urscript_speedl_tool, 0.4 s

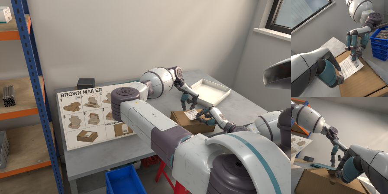R 357 695 990, -63 53 58, -18 -81 55, 0, tips 22 45 152, 26 61 154, 9 56 78. L 305 685 1067, 1 100 -1, -98 1 -22, 9, tips 21 -37 154, 23 -79 155, 9 -54 93. Base. Camera 800, 3 51 86, 100 -6 0

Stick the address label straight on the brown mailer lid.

speedl(in_tool([0.000, 0.000, 0.000, 0.00, 0.00, 0.00]), a=5) # right
rq_move(255) # right
set_thumb([0.000, 0.000, 0.000]) # right
set_index([0.000, 0.000, 0.000]) # right
set_middle([0.000, 0.000, 0.000]) # right
speedl(in_tool([0.002, -0.019, 0.051, 0.00, 0.00, 0.00]), a=5) # left
rq_move(236) # left
set_thumb([0.000, 0.000, 0.000]) # left
set_index([0.000, 0.000, 0.000]) # left
set_middle([0.000, 0.000, 0.000]) # left
set_base([0.000, 0.000, 0.000])
